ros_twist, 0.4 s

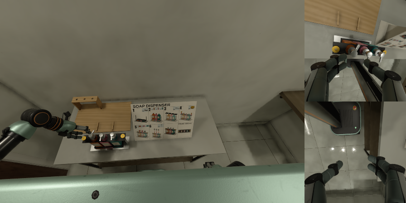R 129 -302 958, 0 0 -100, 100 0 0, 60, tips 0 -39 145, 12 38 146, -12 38 146. L 358 361 1049, 4 -31 -95, 12 -94 32, 40, tips 0 29 145, 12 -28 147, -12 -28 147. Base. Camera 122 -2 1685, 56 -3 -83, -5 -100 0

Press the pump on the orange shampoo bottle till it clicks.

right_twist: {linear: {x: 0.001, y: -0.001, z: 0.000}, angular: {x: 0.00, y: 0.00, z: 0.00}}
right_gripper: {position: 0.060}
right_thumb: {thumb_x: 0.000, thumb_y: 0.000, thumb_z: 0.000}
right_index: {index_x: 0.000, index_y: 0.000, index_z: 0.000}
right_middle: {middle_x: 0.000, middle_y: 0.000, middle_z: 0.000}
left_twist: {linear: {x: 0.010, y: -0.029, z: 0.000}, angular: {x: 0.63, y: -0.09, z: -1.05}}
left_gripper: {position: 0.040}
left_thumb: {thumb_x: 0.000, thumb_y: 0.000, thumb_z: 0.000}
left_index: {index_x: 0.000, index_y: 0.000, index_z: 0.000}
left_middle: {middle_x: 0.000, middle_y: 0.000, middle_z: 0.000}
cmd_vel: {linear: {x: 0.000, y: 0.000}, angular: {z: 0.000}}
